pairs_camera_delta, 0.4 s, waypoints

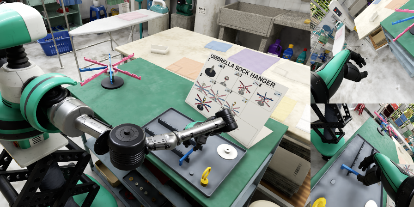R 144 169 853, 0 79 61, -71 -43 56, 17, tips 15 31 124, 24 63 125, 6 63 125, -10 40 66, -22 39 60. L -698 -439 1314, 0 79 61, -63 47 -61, 18, tips 15 -30 125, 24 -63 125, 6 -63 125, -10 -40 66, -21 -39 60. Base. Camera 1578, 0 -80 -61

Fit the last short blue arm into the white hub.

R: position x=+0 y=+4 z=+5 rotation rx=-0.2 ry=-0.4 rz=-0.2 thumb thumb_x=+0 thumb_y=-1 thumb_z=+0 ring ring_x=+0 ring_y=+0 ring_z=+0 little little_x=+0 little_y=+0 little_z=+0 | L: position x=+0 y=+0 z=+0 grip=-1 thumb thumb_x=+0 thumb_y=+0 thumb_z=+0 middle middle_x=+0 middle_y=+0 middle_z=+0 ring ring_x=+0 ring_y=+0 ring_z=+0 little little_x=+0 little_y=+0 little_z=+0 | base forward=+0 left=+0 turn_left=+0.0
